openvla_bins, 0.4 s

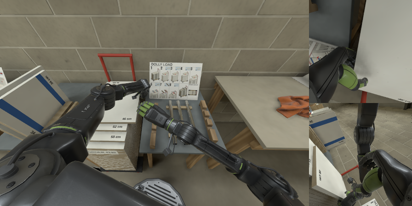R -50 52 523, -50 -16 85, -69 -51 -51, 56, tips 15 11 124, 21 82 125, 4 82 125, -13 83 122, -27 85 109. L -144 -89 876, -62 -25 74, -49 -62 -62, 42, tips 13 -19 124, 22 -76 125, 5 -76 126, -12 -79 122, -28 -71 110. Base. Head 21 46. Camera 632, 0 -70 -72

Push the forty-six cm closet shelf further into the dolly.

128 128 128 128 128 128 148 128 128 128 128 128 128 128 128 128 128 128 128 128 128 128 135 146 107 123 145 102 108 128 128 128 128 131 129 128 130 128 128 134 128 128 125 127 128 128 128 128 128
